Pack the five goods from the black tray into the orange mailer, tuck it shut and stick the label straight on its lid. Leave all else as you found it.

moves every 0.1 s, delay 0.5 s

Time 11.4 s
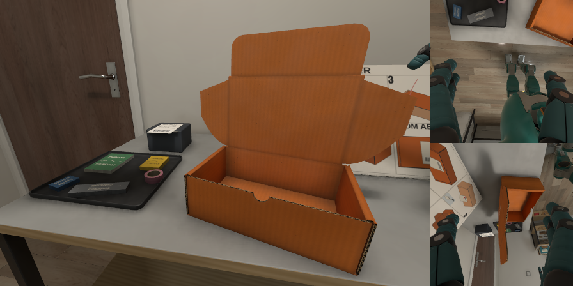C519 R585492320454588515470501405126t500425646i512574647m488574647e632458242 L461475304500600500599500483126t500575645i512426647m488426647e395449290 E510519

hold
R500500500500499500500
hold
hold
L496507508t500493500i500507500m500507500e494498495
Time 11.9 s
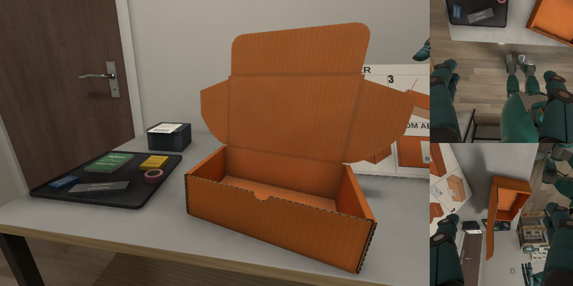C519 R585489316451587509483500402126t500425646i512574647m488574647e632456241 L461475304500600500599500483126t500575645i512426647m488426647e395449290 E510519

L491516517t500488500i500512500m500512500e490497491
L486523525t500489500i500511500m500511500e487499489
L483528530500499500500t500491500i500511500m500511500e488504491
L482531533t500493500i500511500m500511500
L482532534t500494500i500510500m500510500
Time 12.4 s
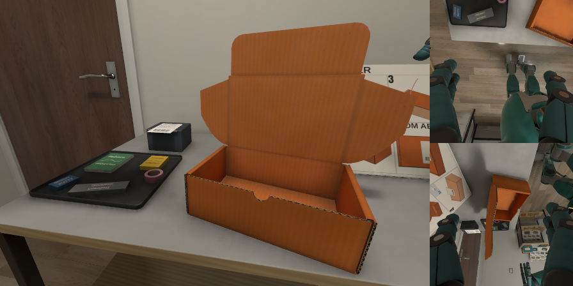C519 R586489316451587508484500401126t500425646i512574647m488574647e632457241 L461475304500600500599500483126t500575645i512426647m488426647e395449290 E510519

L481531534t500494500i500504500m500504500
L481531534501499501500t500494500i500503500m500503500
L481531534t500499500i500504500m500504500
L482531534i500502500m500502500
L482532534t500500499
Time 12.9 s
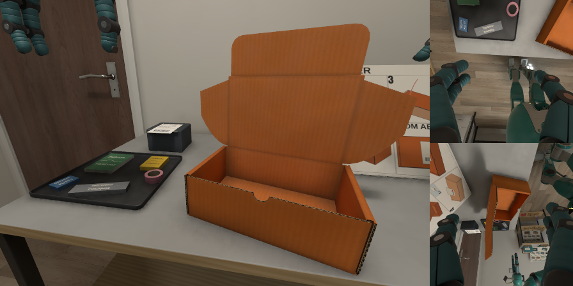C519 R585490316451587508484500401126t500425646i512574647m488574647e632457241 L453490320500600499599500484097t500559646i512445647m488445647e389450286 E510519

L482531534501499500500t500490500i500507500m500507500
L482531533t500497500i500499500m500499500
L482531533
L482531534501499501500
L483532533
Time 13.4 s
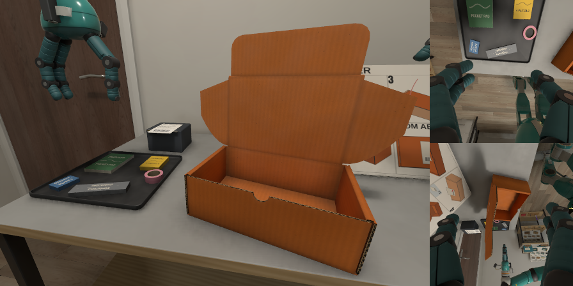C519 R585489316451587508484500401126t500425646i512574647m488574647e632457241 L442507339500600500599500485088t500555646i512450647m488450647e389458287 E510519

L486532528
L489531522
L494527512
L499520504
R500500499 L500511501
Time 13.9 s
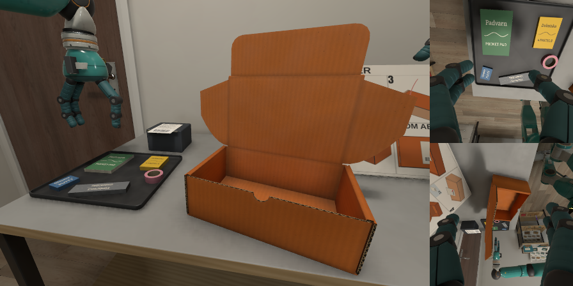C519 R586489316451587508484500401126t500425646i512574647m488574647e632457241 L432525357499600500599501487085t500551646i512450647m488450647e394467292 E510519

L500504500500500500500
hold
L501499500
hold
hold
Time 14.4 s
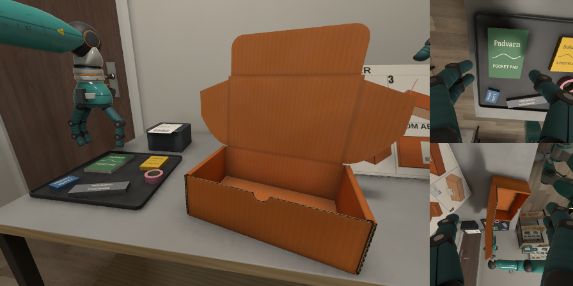C519 R585489316451587508484500401126t500425646i512574647m488574647e632457241 L428539365499600500599501487085t500551646i512449647m488449647e400475296 E510519

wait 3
L503509500
L505519499
L505523499
L504521500
L503517500
L501513500
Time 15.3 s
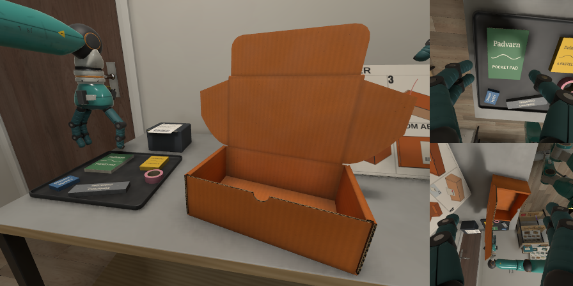C519 R586490315451587508484500401126t500425646i512574647m488574647e632457241 L428539365499600500599501487085t500551646i512449647m488449647e400475296 E510519

L500511500
L500510500
L500506500
hold
hold
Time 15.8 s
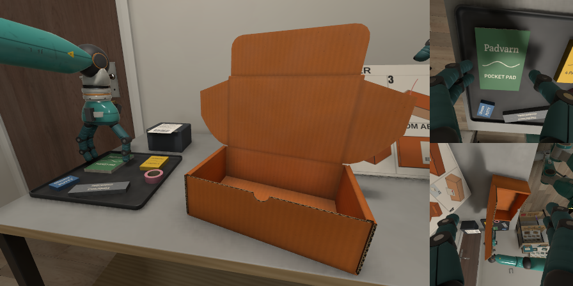C519 R585490315451587508484500401126t500425646i512574647m488574647e632457241 L430550365499600500599501487085t500551646i512449647m488449647e402480297 E510519

hold
L500504500t500497500i500504500m500504500
L500503500t500489500i500512500m500511500
Lm500511500
Lt500490500i500512500m500512500
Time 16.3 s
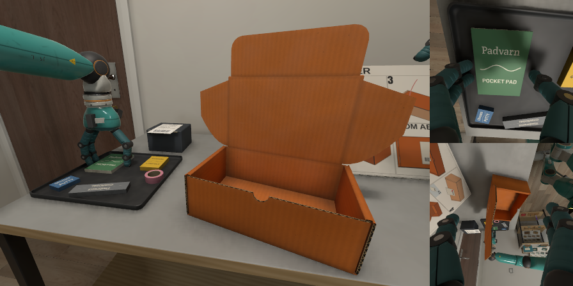C519 R586490315451587508484500401126t500425646i512574647m488574647e632457241 L430553365500600500599500487085t500551646i512449647m488449647e403482297 E510519

Lt500504500i500500499m500500499
Lt500499500i500502500m500502500
L499502499t500493500i500505500m500504500
Lt500490500i500508500m500507500
L499501499
L499499500t500488499i500510499m500510499
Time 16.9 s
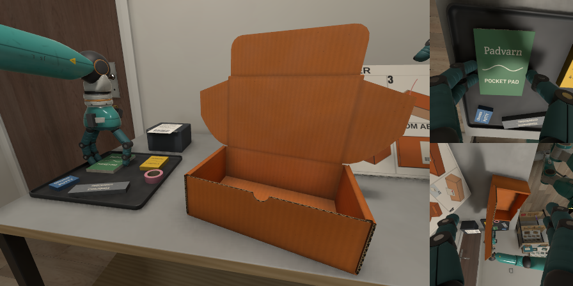C519 R585490315450586508484500401126t500425646i512574647m488574647e632457241 L430552365500600500599500487072t500546646i512457647m488457647e403482297 E510519

L499490500
L501479500500501500500t500488499
L505468497500503500500
L510463493500504500500
L524470486500504499500
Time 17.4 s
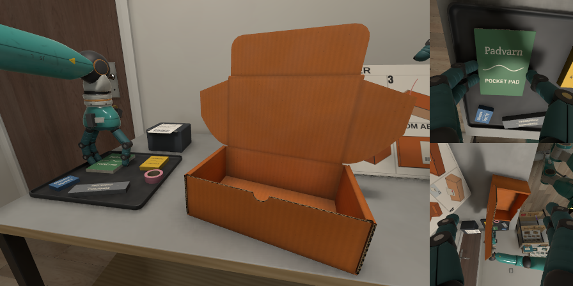C519 R586490315451587508484500401126t500425646i512574647m488574647e632457241 L430552365500600500599500487071t500546646i512458647m488458647e403481297 E510519

L537481478499503499500e498488499
L543487474499504500500
L544488473500504500500
L544490472500504500500
L544489473499504500500
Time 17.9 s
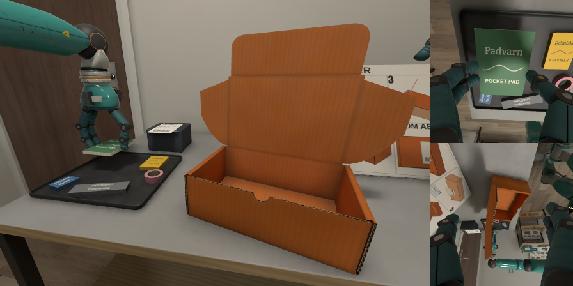C519 R586489315451587508484500401126t500425646i512574647m488574647e632457241 L434538363499600501598501483070t500546645i512459647m488459647e400475296 E510519

L545489473499504500500
L546491474500504500500
L547493475500504500500
L547495476499504500500
L548497478500504500500
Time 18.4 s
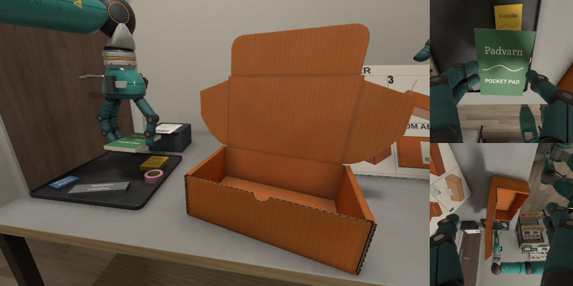C519 R585490315451587508484500401126t500425646i512574647m488574647e632457241 L455532350500600501597501476070t500546645i512459647m488459647e401471297 E510519

L549499479500505500500
L549500480500505500500
L549502481500505500500
L549503481500505500500
L547506482500504500500
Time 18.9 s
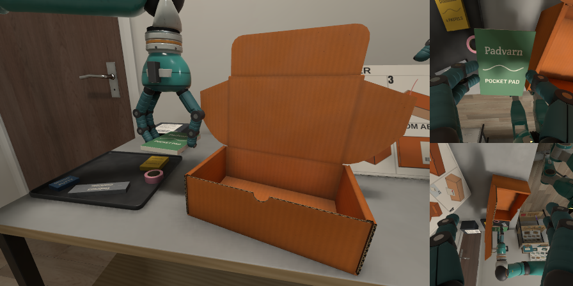C519 R585490315451587508484500401126t500425646i512574647m488574647e632457241 L483527334499600500595501468070t500546645i512459647m488459647e414471303 E510519

L536518487500503499500
L523532492500502499500
L510540497
L503541500
L500534501
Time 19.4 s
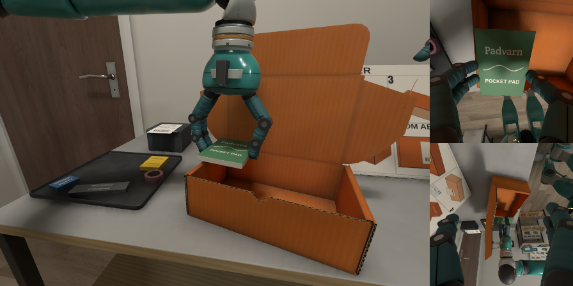C519 R585490315451587508484500401126t500425646i512574647m488574647e632457241 L510528323499600500591501459070t500546645i512459647m488459647e436473308 E510519

L499524501
L500517500
L500512500
L500506500
hold
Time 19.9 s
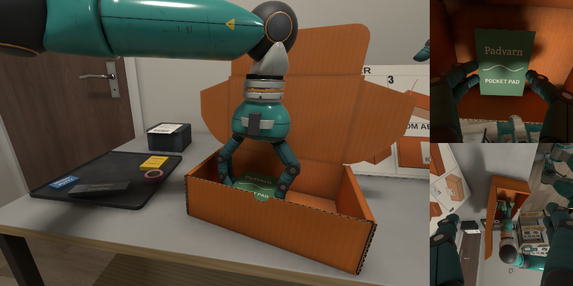C519 R585490315451587508484500401126t500425646i512574647m488574647e632457241 L519546320499600500590501457070t500546645i512459647m488459647e446482307 E510519

hold
L499501500501500501500t500491500i500507500m500507500
Lt500497500i500502500m500502500
L500500500500500501500t500501500i500499500m500499500
L500498500t500502500i500498500m500498500
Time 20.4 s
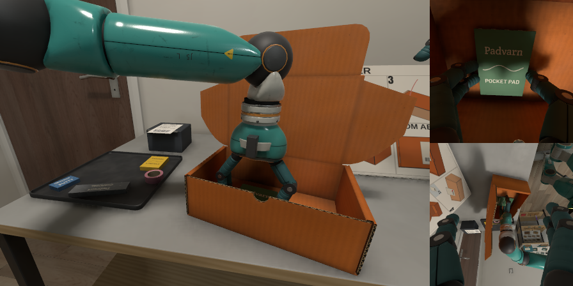C519 R586490315451587508484500401126t500425646i512574647m488574647e632457241 L519553321500600500590500457070t500546645i512459647m488459647e446487306 E510519

L500488499t500503500i500497500m500497500
L499476499t500504500i500496500m500496500
L499463500t500505500i500492500m500492500
L496456500
L484461505500498500500t500502500
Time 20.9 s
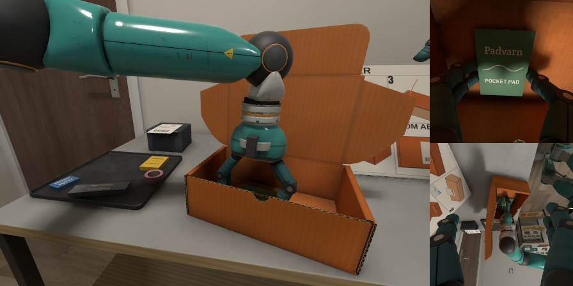C519 R586490315451587508484500401126t500425646i512574647m488574647e632457241 L519552321500600500590501457073t500547645i512457647m488457647e446487306 E510519

L472472510499497500500
L461484515499496500500
L455493518500495500500
L453496518500494500500
L454497519499494500500
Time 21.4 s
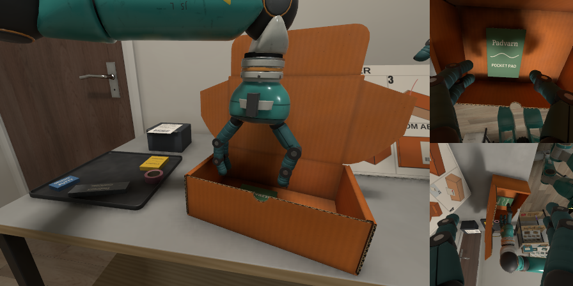C519 R585490315450586508484500401126t500425646i512574647m488574647e632457241 L517535321499600501590501457086t500553645i512450647m488450647e445479308 E510519

L455499521499494500500
L457502524500494500500
L460505529500494500500
L464508533500494500500
L470512537500494501500
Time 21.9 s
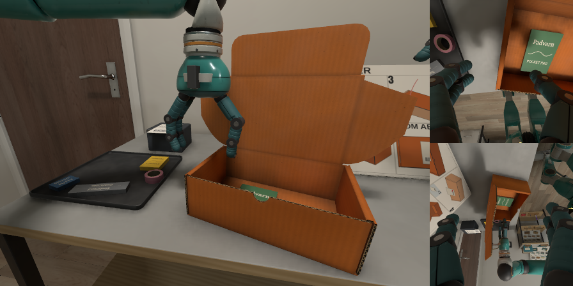C519 R586490315450586508484500401126t500425646i512574647m488574647e632457241 L494528329500600501594501466087t500553645i512449647m488449647e426473307 E510519

L475514539500494501500
L478516539500494501500
L481515537501494501500
L486512529501496501500
L491508519501497501500
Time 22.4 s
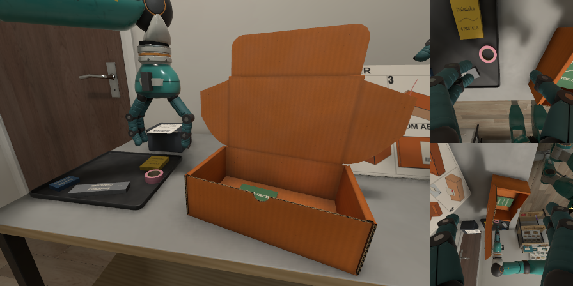C519 R586490315451587508484500401126t500425646i512574647m488574647e632457241 L473531345500600500597500477087t500553645i512449647m488449647e412473302 E510519

L496504509
hold
hold
hold
L500509500t500493500i500504500m500504500
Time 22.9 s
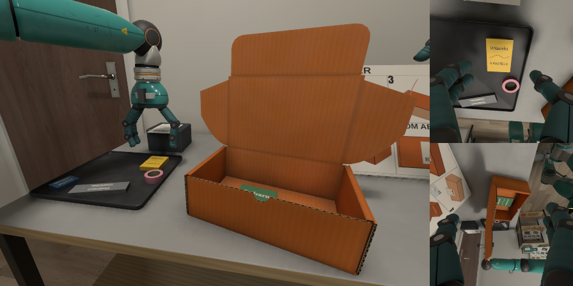C519 R585490315451587508484500401126t500425646i512574647m488574647e632457241 L462539364499600499599501487087t500553645i512449647m488449647e418476304 E510519

L500518499500501500500t500492500i500510500m500510500
L499522498t500494500i500505500m500505500
L499520499t500498500i500505500m500505500
L499516499i500504500m500503500
L500512499
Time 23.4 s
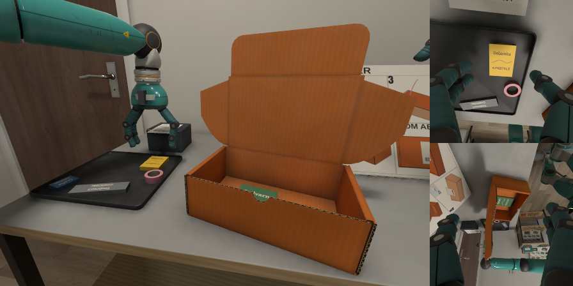C519 R585490315451587508484500401126t500425646i512574647m488574647e632457241 L461539365498600500599502488087t500553645i512449647m488449647e419477305 E510519

L500510500t500497500i500502500m500502500
L500509500t500499500m500500499
L500506500t500496500i500503500m500503500
Lt500498500i500501500m500501500
Lt500496500i500503500m500503500
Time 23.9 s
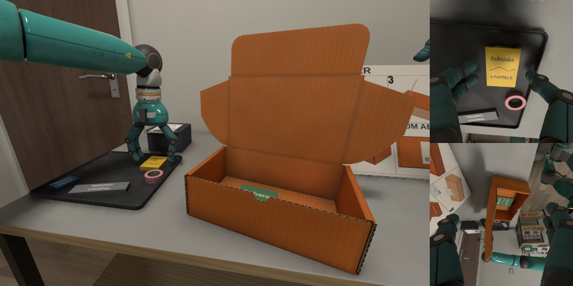C519 R585490315451587508484500401126t500425646i512574647m488574647e632457241 L461550365498600500599502487072t500546645i512457647m488457647e420481304 E510519

Lt500498500i500499500m500499500
Lt500496500i500504500m500504500
Lt500488500i500512500m500512500
L499503500
Lt500488500i500512500m500512500
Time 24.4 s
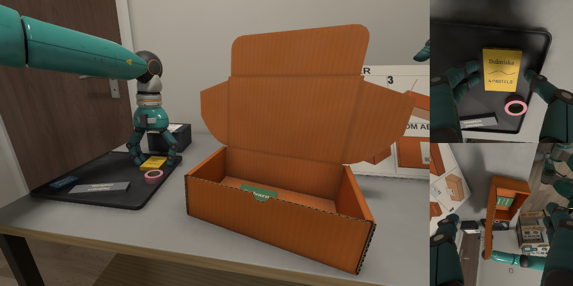C519 R586490315451587508484500401126t500425646i512574647m488574647e632457241 L461552365499600500599501487067t500543645i512460647m488460647e420483304 E510519

L498504500500500501500i500506500m500505500
L498504500t500496499i500502499m500502499
L498503500t500492498i500505498m500504498
Lt500488498i500507498m500507498
L499500500
L499492500t500488498i500508498m500507499
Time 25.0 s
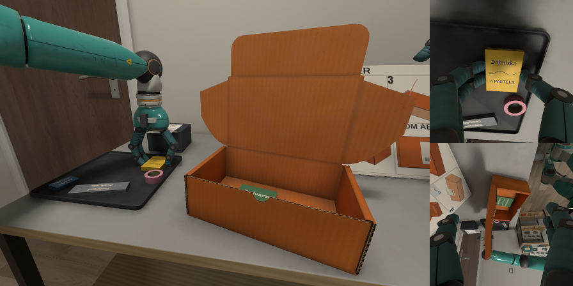C519 R586490315451587508484500401126t500425646i512574647m488574647e632457241 L462552365499600500599501487049t500536645i512470647m488470647e420483304 E510519

L499481499500501500500t500488498m500508499
L502467497500502499500
L505461491500503499500
L512466478500505500500
L518475465499506500500
L523480459499506500500
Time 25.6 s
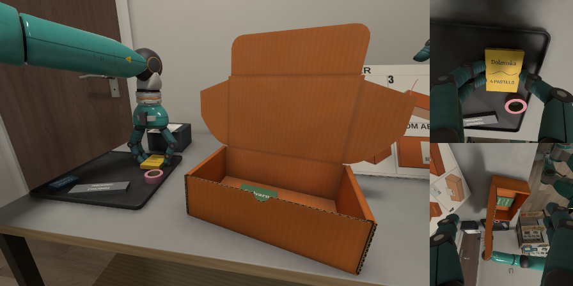C519 R585490315451587508484500401126t500425646i512574647m488574647e632457241 L461550365499600500599501486048t500535645i512471646m488470646e420482304 E510519

L525482458499506500500
L530485460499506500500
L535489463500506500500
L542494469500506500500e521496508
L546497474499506500500
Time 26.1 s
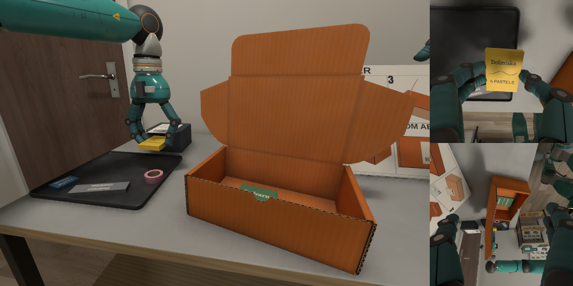C519 R586490315451586508484500401126t500425646i512574647m488574647e632457241 L467533353500600500598500478047t500535645i512470646m488470647e413474303 E510519

L548499478499505500500
L549500480500505500500
L549502480500505501500
L548504481500504500500
L540514485500503500500
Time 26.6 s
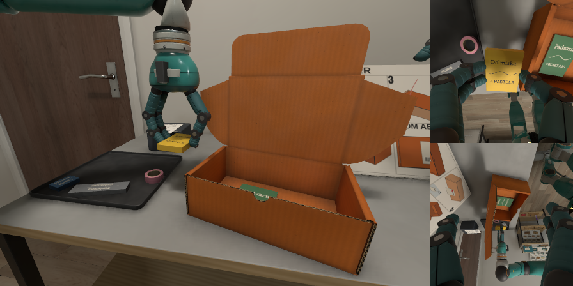C519 R585490315451587508484500401126t500425646i512574647m488574647e632457241 L484527335500600501595501468047t500535645i512470646m488470647e416471304 E510519

L529527490500503500500
L515537495
L505539499
L500533501
L500524501
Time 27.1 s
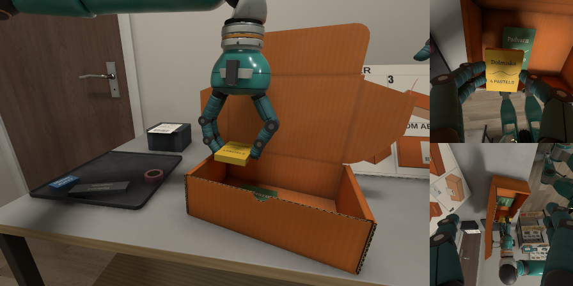C519 R585489315451587508484500401126t500425646i512574647m488574647e632457241 L513528322499600500591501459047t500535645i512470646m488470647e438473308 E510519

L500516500
L500511500
L500506500
L500502500501500500500
hold
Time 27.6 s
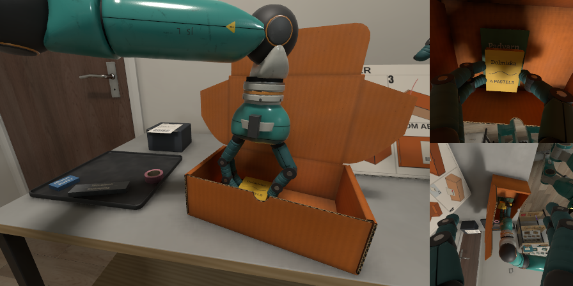C519 R585489315451587508484500401126t500425646i512574647m488574647e632457241 L519546320498600500590501457047t500535645i512470646m488470647e447482307 E510519

hold
Lt500494499i500504499m500504499
L500501500t500501500i500501500m500501500
L500500500t500502500i500499500m500499500
L500498500t500503500i500498500m500497500
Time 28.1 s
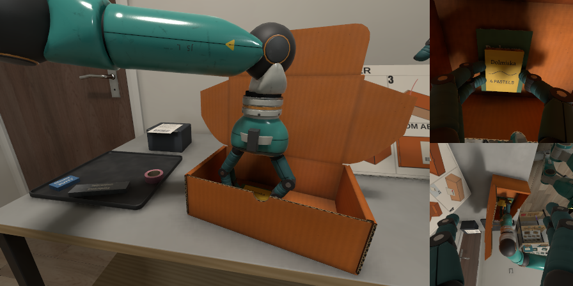C519 R586489315451587508484500401126t500425646i512574647m488574647e632457241 L519550320499600501590501457047t500534645i512470646m488470647e447485307 E510519

L500488500t500503500i500496500m500496500
L499475499t500507500i500491500m500491500
L497463499500501500500t500504500
L492458499499502500500m500495500
L477466499499505500500
L462478500499509500500
L453489501499511500500
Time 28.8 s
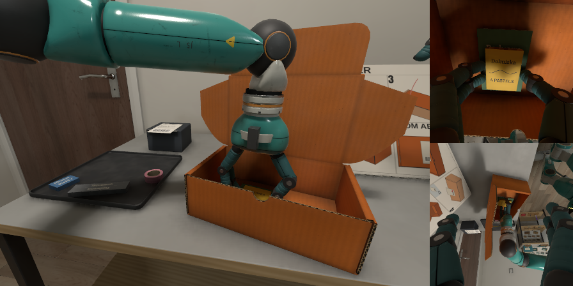C519 R585489315451587508484500401126t500425646i512574647m488574647e632457241 L519549320499600501590501457052t500537645i512468647m488468647e446483307 E510519

L450495501499512500500
L449497501499512500500
L449497501499512500500
L450499502499513500500
L450501504499514500500
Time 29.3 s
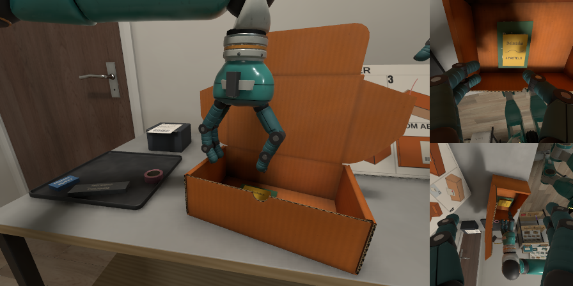C519 R586489315450586508484500401126t500425646i512574647m488574647e632457241 L509530320499600501586501450064t500542645i512460647m488460647e436474308 E510519

L450504507500514500500
L451507511500514501500
L453511514500515501500
L455515517500515501500
L457517519500515500500
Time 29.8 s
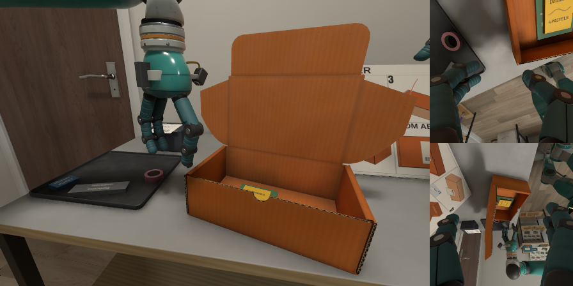C519 R586489315450586508484500401126t500425646i512574647m488574647e632457241 L481528321500600500572500431064t500542645i512460647m488460647e409471301 E510519

L461516518500514500500
L470512514501511501500
L480508509501508501500
L491505505
hold
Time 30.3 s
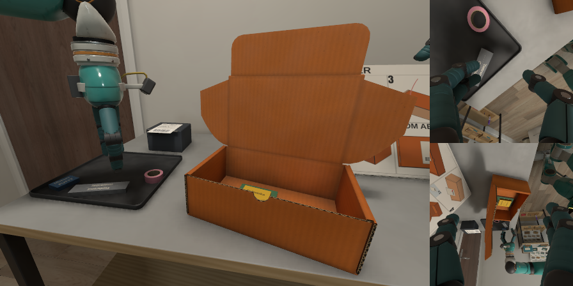C519 R586489315450586508484500401126t500425646i512574647m488574647e632457241 L457532326500600501552501415064t500542645i512460647m488460647e390470290 E510519

L500500500
hold
L500501500t500495500i500504500m500504500
L500509500t500489500i500510500m500505500e501500501
L500517500t500495500i500505500m500505500
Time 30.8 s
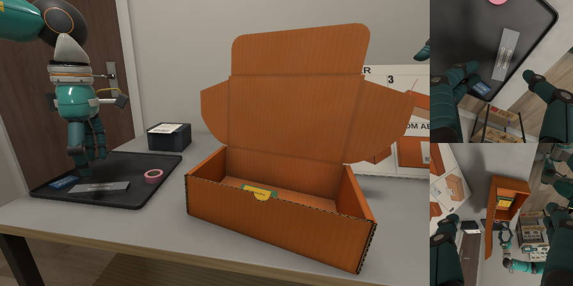C519 R586489315451587508484500401126t500425646i512574647m488574647e632457241 L441539334499600502534502406064t500542645i512460647m488460647e385470285 E510519

L500520500t500495500i500505500m500505500
L500520500t500497500i500504500m500505500
L500517500t500499500i500501500m500501500
L500513500t500496499i500504499m500503499
L500510500t500499500i500502500m500503500
L500509499t500497500i500503500m500503500
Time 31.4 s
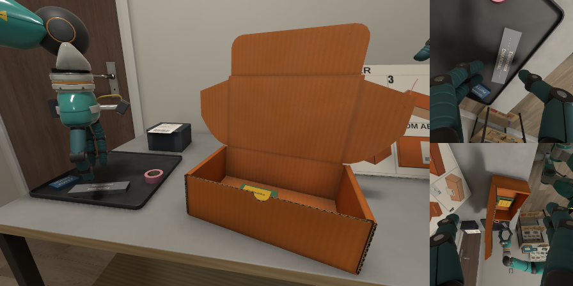C519 R585489315451587508484500401126t500425646i512574647m488574647e632457241 L441542334499600502534502406053t500535645i512465647m488464647e385471285 E510519

L500506500t500494499i500505499m500505499
Lt500500501i500499500m500501500
Lt500501501i500498500m500499500
hold
Lt500497501i500504501m500504501
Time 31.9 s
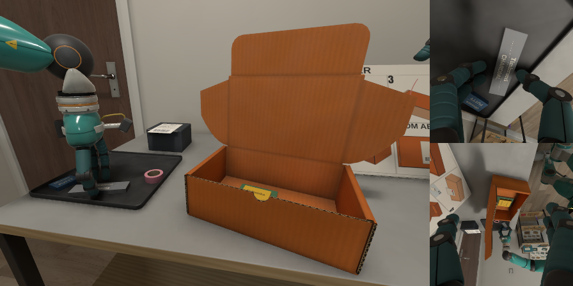C519 R585489315451587508484500401126t500425646i512574647m488574647e632457241 L441551334499600502534502406044t500531645i512470646m488469646e386475285 E510519

Lt500489500i500511500m500511500
L500504500t500489500i500512500m500512500
Lt500488500i500511500m500511500
Lt500498499i500501499m500502499
Lt500494497i500502498m500504497
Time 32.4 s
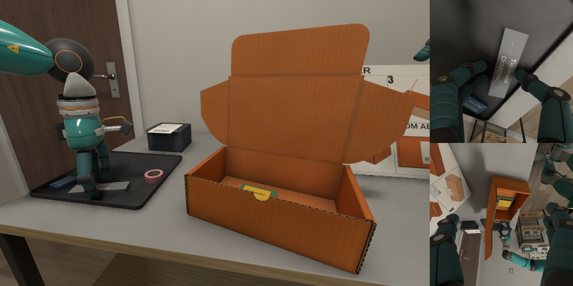C519 R586489315451587508484500401126t500425646i512574647m488574647e632457241 L441552334499600502534502406041t500529645i512471646m488471646e386476286 E510519

L499504501t500491496i500504497m500507496
Lm500506498
L499501501t500490497i500506498m500507498
Li500506499
L499499501m500508498
